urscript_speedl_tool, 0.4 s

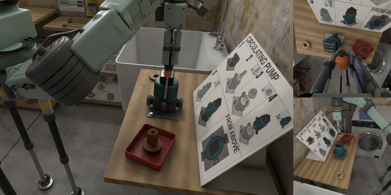R 72 270 573, 0 100 0, 1 0 -100, 31. Base. Camera 511, 1 60 80, 100 -2 0

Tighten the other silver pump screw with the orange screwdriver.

speedl(in_tool([-0.001, -0.006, -0.001, -0.01, 0.00, -2.16]), a=5)
rq_move(209)
set_base([0.000, 0.000, 0.000])
